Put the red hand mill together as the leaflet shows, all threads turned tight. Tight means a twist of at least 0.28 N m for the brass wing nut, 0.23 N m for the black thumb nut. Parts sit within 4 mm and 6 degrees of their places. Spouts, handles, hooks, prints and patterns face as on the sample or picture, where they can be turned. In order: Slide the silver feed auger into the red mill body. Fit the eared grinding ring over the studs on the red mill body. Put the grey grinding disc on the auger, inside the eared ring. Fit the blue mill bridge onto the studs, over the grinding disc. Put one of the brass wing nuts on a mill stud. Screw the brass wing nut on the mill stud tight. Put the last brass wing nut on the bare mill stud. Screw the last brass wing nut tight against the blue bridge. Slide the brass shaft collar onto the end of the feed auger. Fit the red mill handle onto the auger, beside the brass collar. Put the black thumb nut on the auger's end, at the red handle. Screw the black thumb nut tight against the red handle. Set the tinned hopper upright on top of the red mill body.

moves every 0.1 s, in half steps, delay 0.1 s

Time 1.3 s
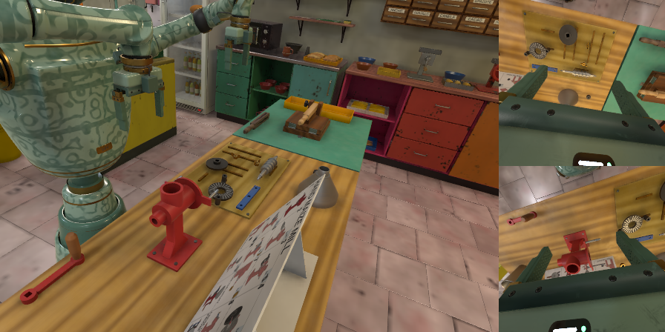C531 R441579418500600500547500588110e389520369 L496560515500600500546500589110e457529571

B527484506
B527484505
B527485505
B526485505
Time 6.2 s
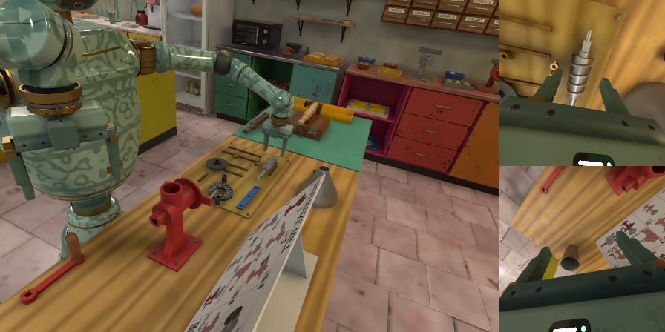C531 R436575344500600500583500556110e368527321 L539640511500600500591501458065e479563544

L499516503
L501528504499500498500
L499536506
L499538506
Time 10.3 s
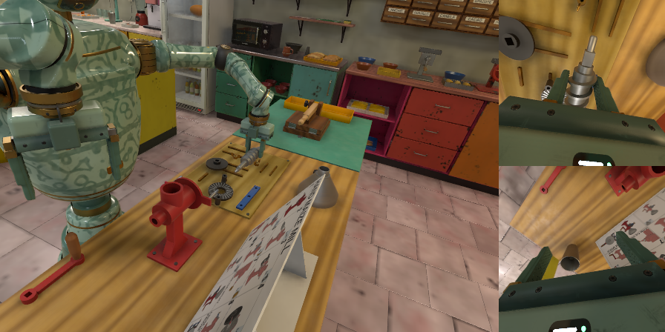C531 R436575344500600500583500556110e368527321 L514628480501600500591499458042e481556541

L432472418e523484454
L435470418499502503500e524482446
L439472421e525482439
L445478426e521480436
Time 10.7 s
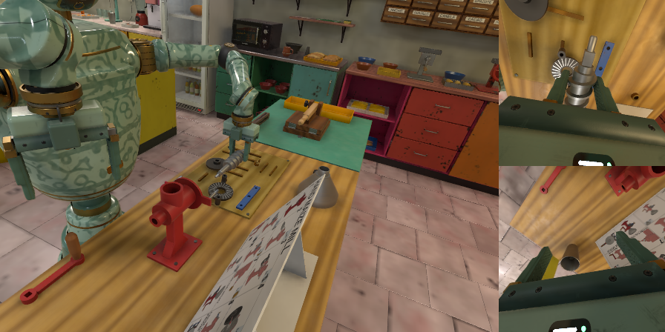C531 R436575344500600500583500556110e368527321 L500623461500600501590500457042e487552529

L453484431
L461490437
L468496440
L471496440
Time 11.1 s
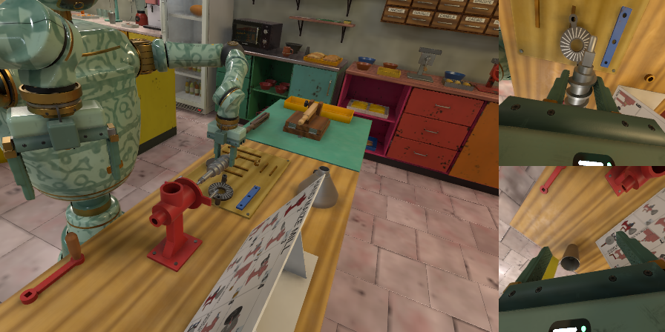C531 R436575344500600500583500556110e368527321 L490621446500600501590500457042e490550515

L471496440
L470494443
L471494445
L475494450
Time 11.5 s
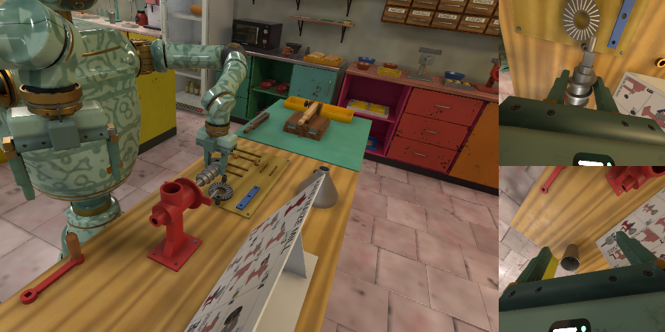C531 R436575344500600500583500556110e368527321 L484621433500600501590500457042e491549501

L479496461
L486496475
L492496488
hold
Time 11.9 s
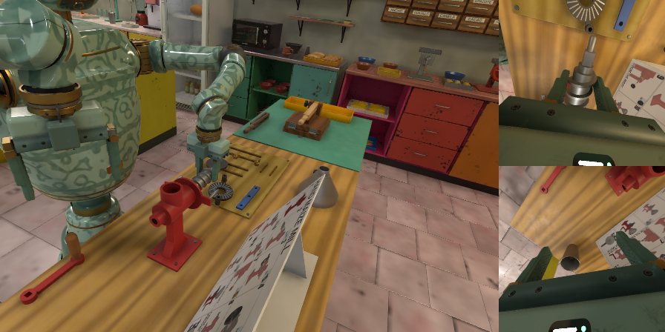C531 R436575344500600500583500556110e368527321 L481621426500600500590500457042e491549495

hold
hold
L498496497
L495496492
L493496490
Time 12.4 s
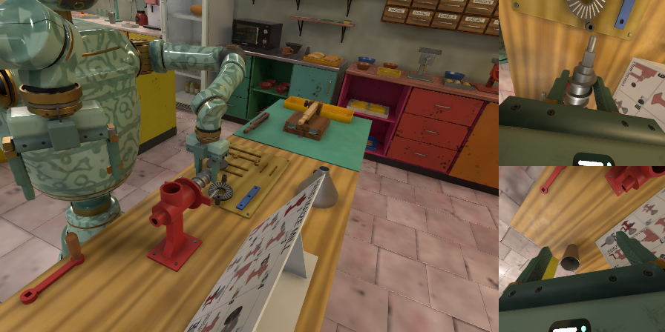C531 R436575344500600500583500556110e368527321 L480621425500600500590500457042e490549494

L493496490
L493496490
L493496490
L493496490
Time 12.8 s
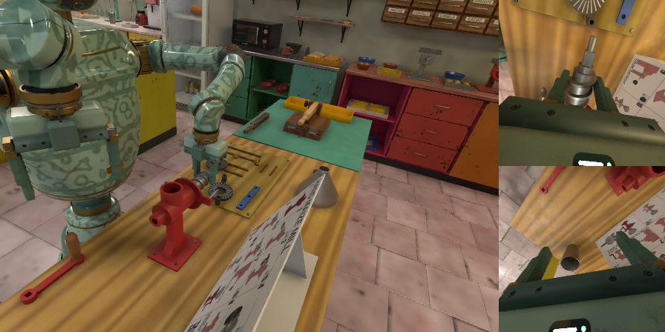C531 R436575344500600500583500556110e368527321 L479621423500600500590500457042e490549492

L495496492
L495494492
L501496504
hold
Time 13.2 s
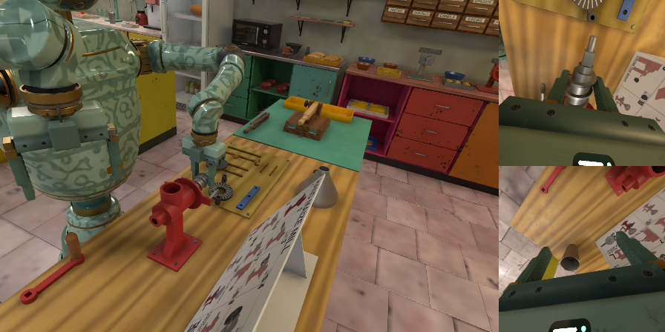C531 R436575344500600500583500556110e368527321 L479621421500600501590500457042e490549490

hold
hold
hold
hold
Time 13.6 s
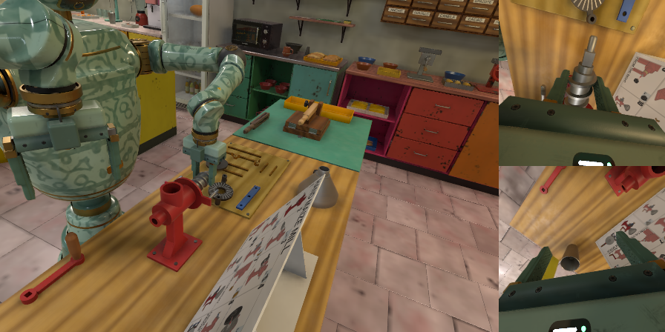C531 R436575344500600500583500556110e368527321 L479621422500600500590500457042e490549491

L497494499
L498492497
hold
L499496498
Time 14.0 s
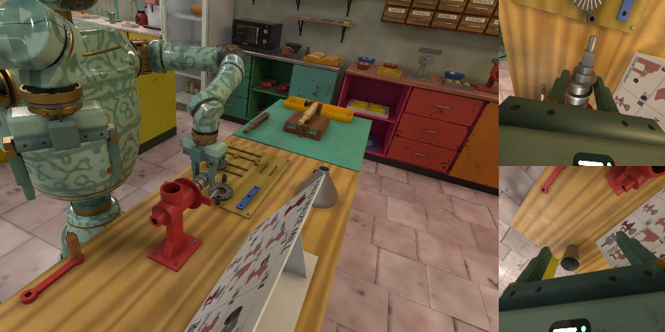C531 R436575344500600500583500556110e368527321 L479621421500600501590500457042e490549490

hold
hold
L498498501
hold
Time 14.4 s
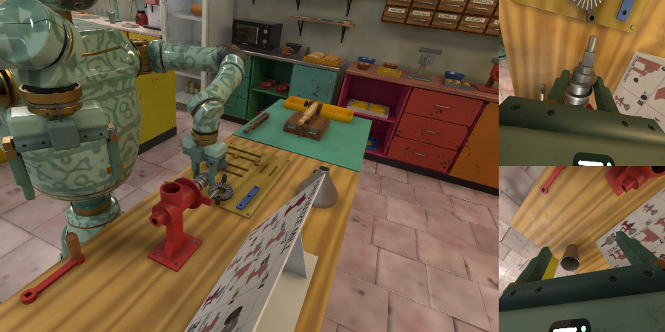C531 R436575344500600500583500556110e368527321 L479621421500600500590500457042e490549491

L497496502
hold
L497496502
L496496501
L496494501
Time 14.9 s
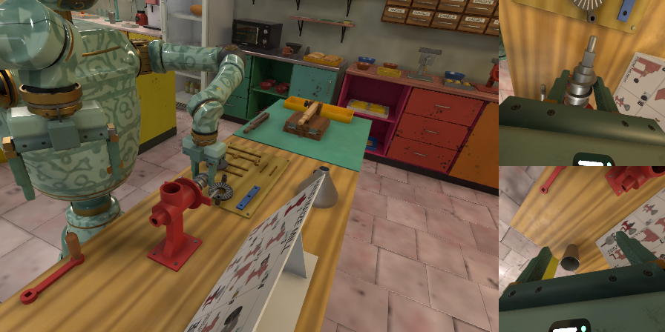C531 R436575344500600500583500556110e368527321 L479621422500600500591500457042e490549491

hold
hold
L497492499
hold
hold
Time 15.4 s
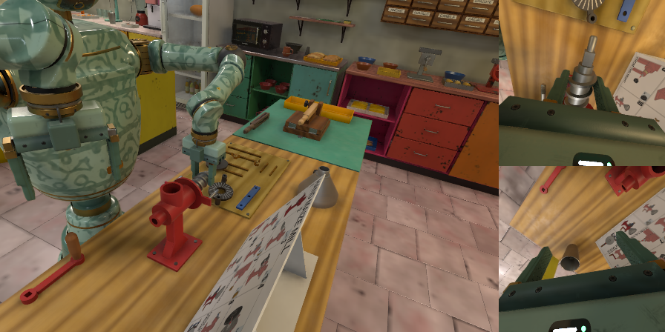C531 R436575344500600500583500556110e368527321 L479621421500600501590500457042e490549490

L498494501
L500494500
L498496501
hold
hold
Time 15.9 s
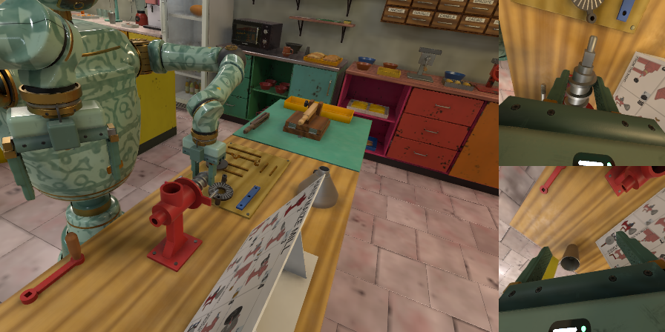C531 R436575344500600500583500556110e368527321 L479621421500600500590500457042e490549491

hold
hold
hold
L496496501
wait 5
L494494499
hold
L496496498
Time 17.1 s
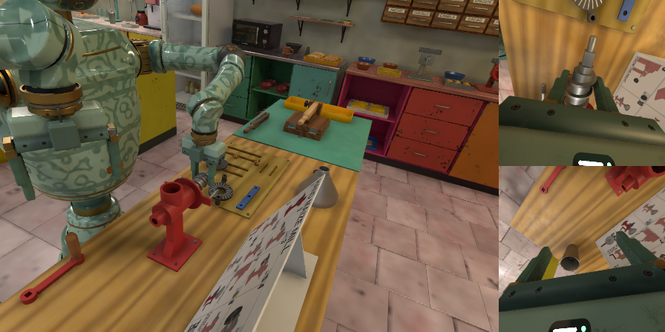C531 R436575344500600500583500556110e368527321 L479621421500600500591500458042e490549490

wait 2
L496494501
hold
L494494499
L494496494
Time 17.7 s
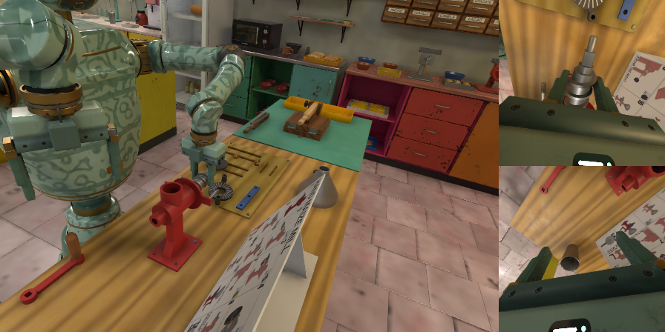C531 R436575344500600500583500556110e368527321 L478621421500600500591500458042e490549490

L491496489
L486494483
L485494477
L484496475
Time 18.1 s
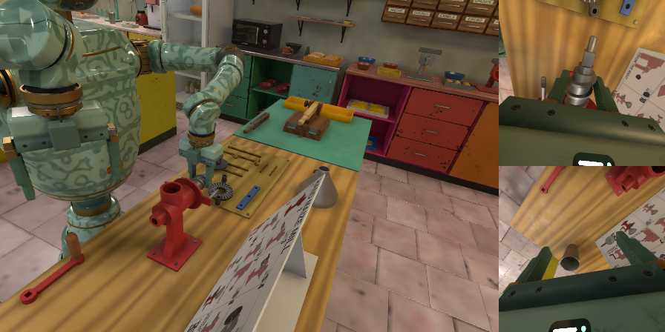C531 R436575344500600500583500556110e368527321 L477621417501600500591500458042e489549486

L484496475
L484496475498502501500
L484496475
L481496474
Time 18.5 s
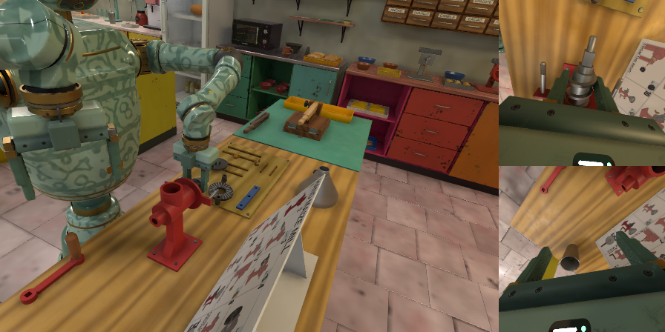C531 R436575344500600500583500556110e368527321 L474621411500600500591500458042e488549480

L484494479
L489494486
L490494492
hold
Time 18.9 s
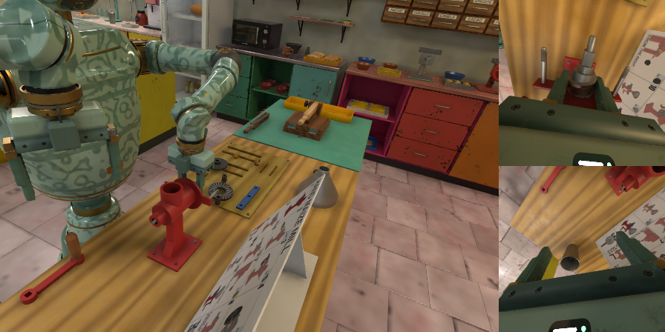C531 R436575344500600500583500556110e368527321 L472621408501600500591500458042e486549476

L496494501
hold
hold
L496498501500502500512
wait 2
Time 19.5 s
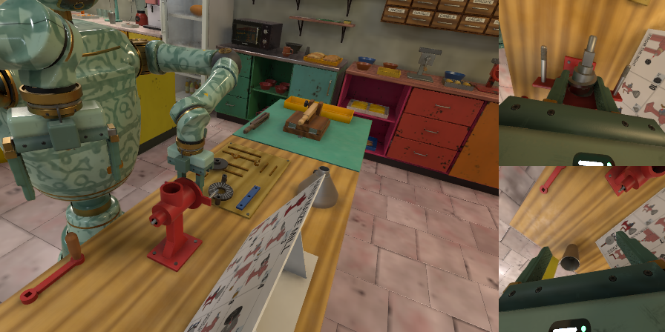C531 R436575344500600500583500556110e368527321 L472621407501600500590500457054e486549476

L499498503
L501500504
L503500508
L506500517
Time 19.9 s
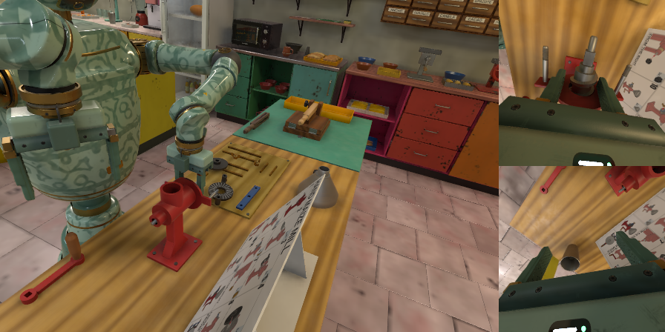C531 R436575344500600500583500556110e368527321 L472621408500600500590500457054e487549477

L512502526
L514502529
L514502532
L513500527
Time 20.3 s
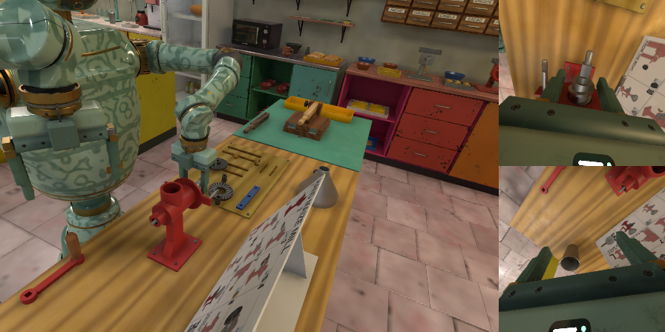C531 R436575344500600500583500556110e368527321 L474621413500600500590500457054e488550483

L508500519
L504500509
L501500504
hold
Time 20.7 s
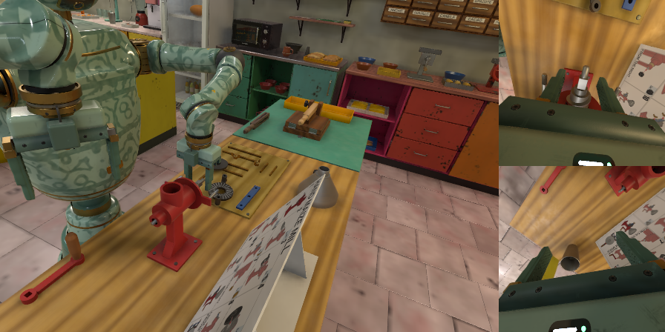C531 R436575344500600500583500556110e368527321 L476621417500600500590500457054e489550486

hold
L500498500500500500460
L500498500500500500460
L500500500500500500460
L500500500500500500476
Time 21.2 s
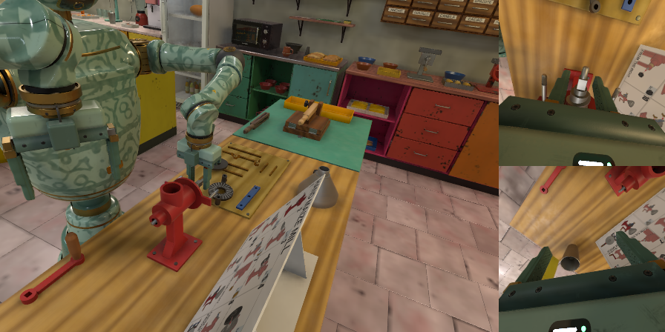C531 R436575344500600500583500556110e368527321 L476621417500600500590500457024e489550486

hold
hold
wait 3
L496498501
L494498499
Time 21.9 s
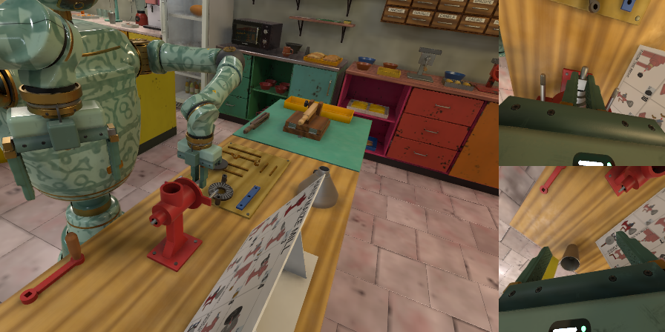C531 R436575344500600500583500556110e368527321 L476622417501600500591500458014e489550486

L493498493
L492500491
L491500489
L492500491
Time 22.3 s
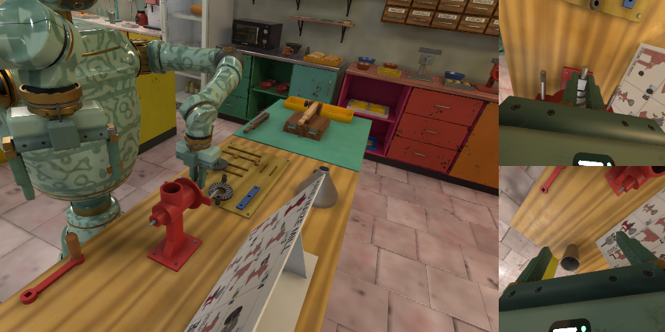C531 R436575344500600500583500556110e368527321 L476622415501600500591499458014e489550484

L492500491
L492500491
L491500489
L492500491
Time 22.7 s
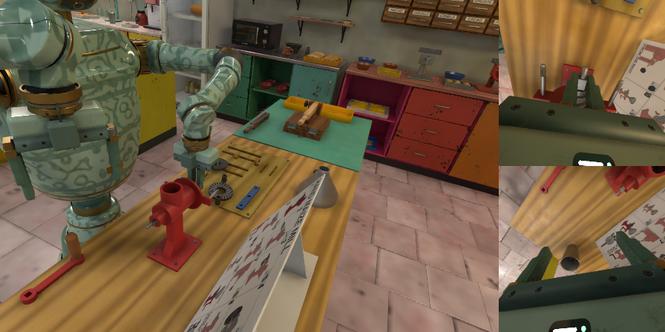C531 R436575344500600500583500556110e368527321 L475621413501600500591499458014e488550481

L492500491
L492500491
L489500490
L489500490
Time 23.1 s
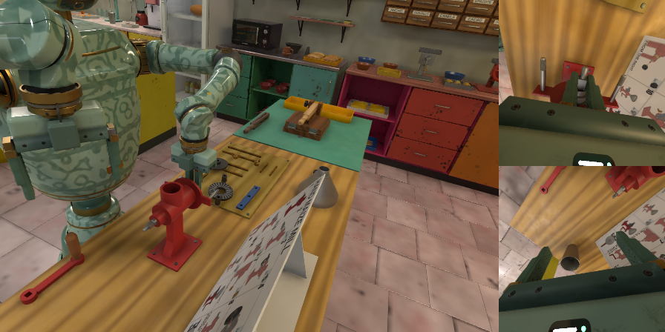C531 R436575344500600500583500556110e368527321 L474621410501600500591499458014e487550479

L492500491
L490500492
L491500494
L498498501500500500500
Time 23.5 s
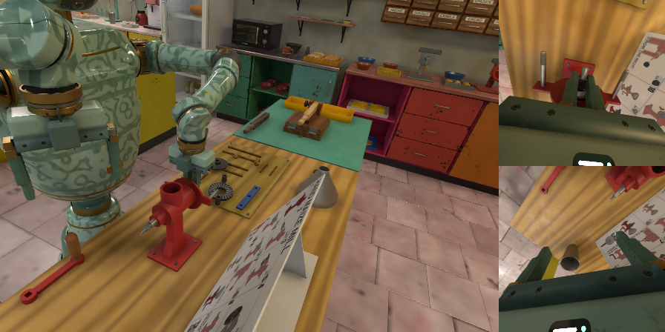C531 R436575344500600500583500556110e368527321 L473621409501600500591499458014e487550477

L498500501
L498500501498502501500
hold
hold
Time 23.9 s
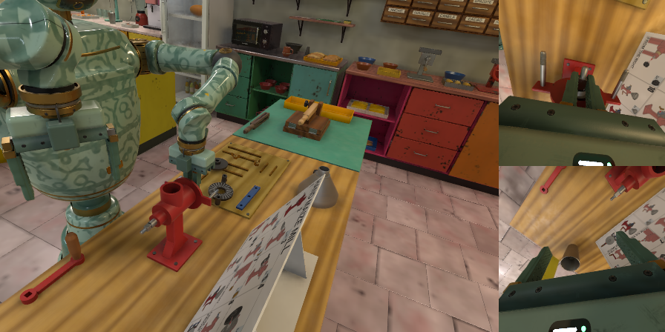C531 R436575344500600500583500556110e368527321 L473621409501600500591499458014e487550478

hold
L496500501500502500518
hold
hold
hold
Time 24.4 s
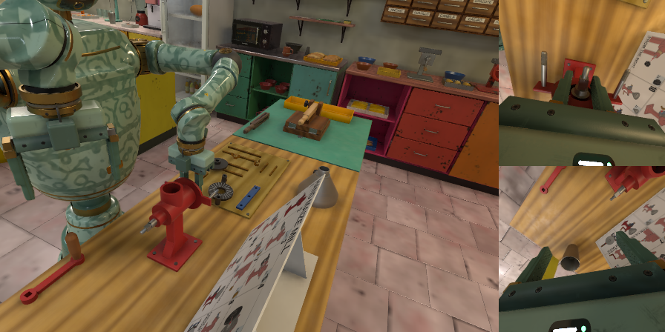C531 R436575344500600500583500556110e368527321 L472622409501600500590499457032e487550478

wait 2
L498498501
L499498503
L504498509
L509500521
L518500538
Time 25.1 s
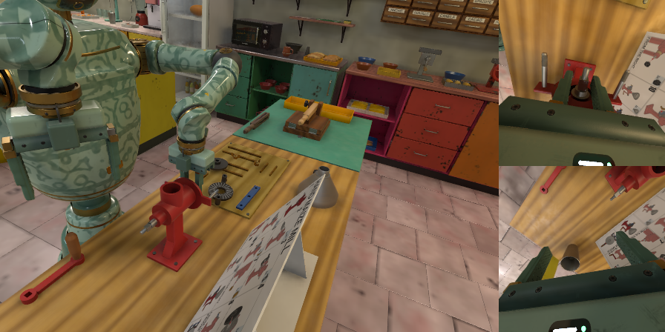C531 R436575344500600500583500556110e368527321 L473621410501600500590499457032e488550480

L526500555501498502500
L527506564501494502500
L526514566501488502540
L525524567502478503540
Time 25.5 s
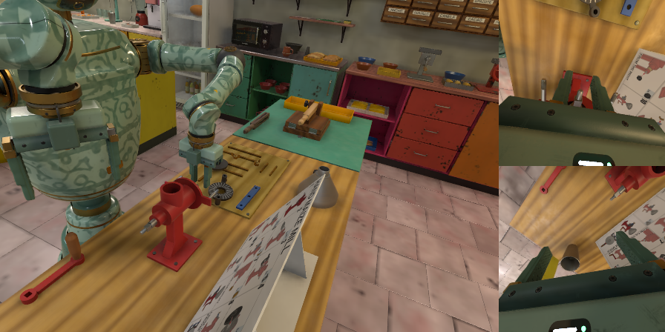C531 R436575344500600500583500556110e368527321 L479623423500600500591500460037e490550493

L521532570505470504540
L520536568506468506535
L520536568506466506500
L521538570507466503500
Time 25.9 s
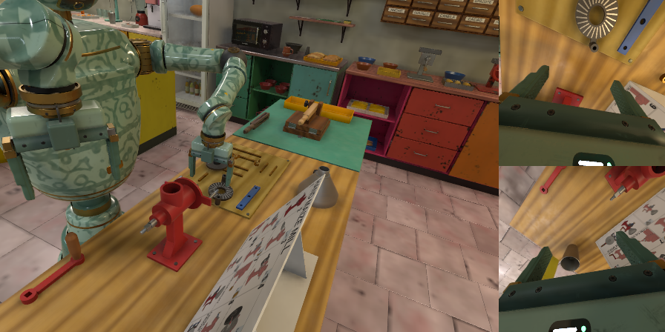C531 R436575344500600500583500556110e368527321 L484630438496600503598504481107e491554506

L521538570507466503500
L520536563507468503500
L518534560507470503500
L514526548507476503500
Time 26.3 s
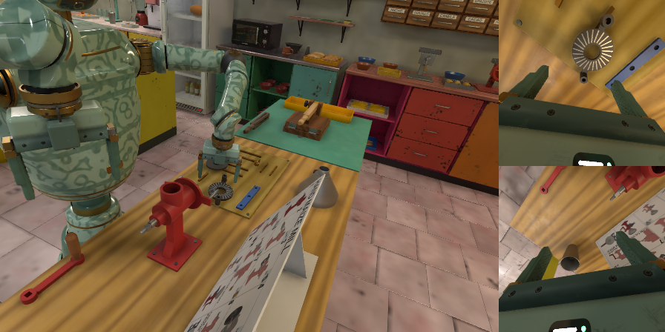C531 R436575344500600500583500556110e368527321 L488638452493600506600507507107e490557517

L509516532504484502500
L505506516
L501502504
hold
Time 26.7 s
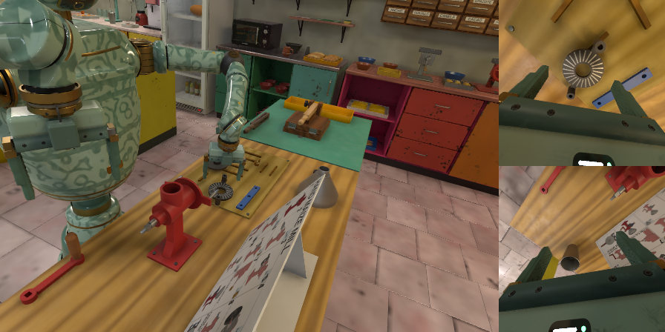C531 R436575344500600500583500556110e368527321 L490642458490599508598508517107e489558520

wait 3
L500498500
L501498497
hold
hold
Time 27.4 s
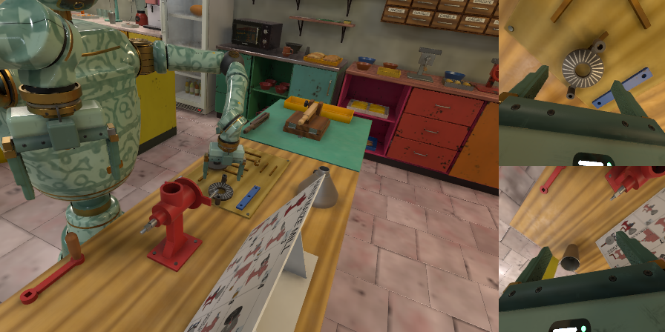C531 R436575344500600500583500556110e368527321 L490641458490599508598508516107e489558520

hold
L500506500
L500516500501498497500
L500528500
L500536500
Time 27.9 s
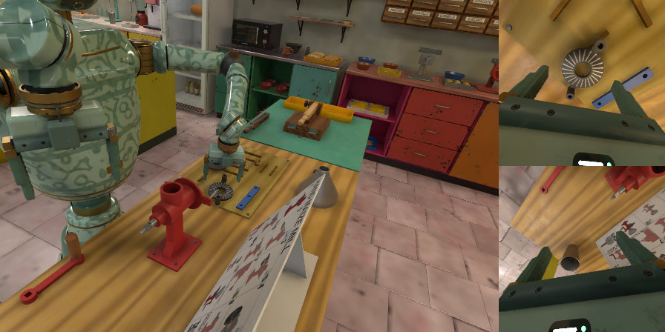C531 R436575344500600500583500556110e368527321 L490644458491599508598507517107e489560519

L498536501
L497534499499500498500
L500530500
L500524500
